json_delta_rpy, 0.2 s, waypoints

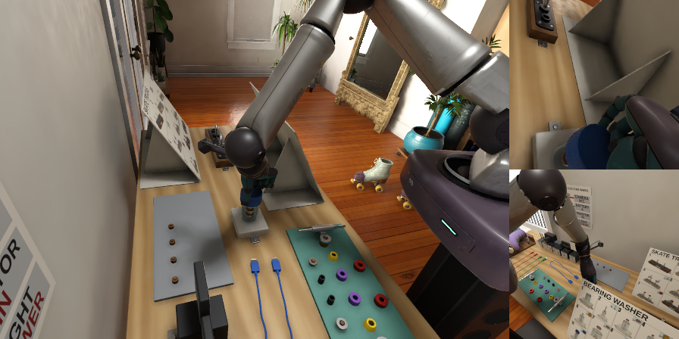R 449 -176 105, 0 -1 -100, -39 -92 1, 34, tips 15 13 111, 15 79 111, 7 45 63, -10 43 56, -22 41 51. Base. Camera 497 379 562, -7 -83 -56, -100 3 8

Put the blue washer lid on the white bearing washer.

{"arm": {"position": {"x": 0.3, "y": 1.4, "z": -0.6}, "rotation": {"roll": 0.0, "pitch": 0.3, "yaw": -35.0}, "grip": 0.20, "thumb": {"thumb_x": 1.7, "thumb_y": 10.4, "thumb_z": -1.7}, "index": {"index_x": 1.2, "index_y": -9.8, "index_z": -2.5}, "middle": {"middle_x": 0.0, "middle_y": 0.0, "middle_z": -0.1}, "ring": {"ring_x": -0.3, "ring_y": -0.1, "ring_z": -0.2}, "little": {"little_x": 0.4, "little_y": 0.0, "little_z": 0.1}}, "base": {"forward": -0.1, "left": 0.0, "turn_left": 0.0}}
